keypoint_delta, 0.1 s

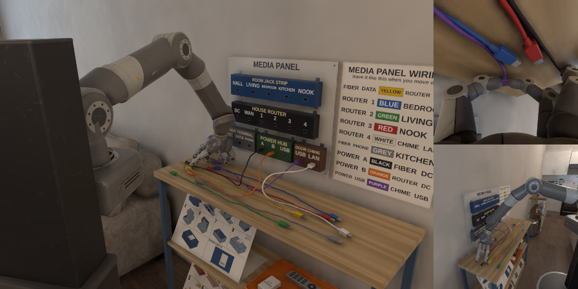R -15 574 1416, -11 88 47, -99 -12 -1, 11, tips 0 -20 157, 30 114 165, 0 15 159, -30 102 173. Base. Camera 582, -1 33 95, 100 3 0

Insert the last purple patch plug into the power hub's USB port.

R500496499491499501513502502t500515492i500492505m500477486r500496502 B500500500
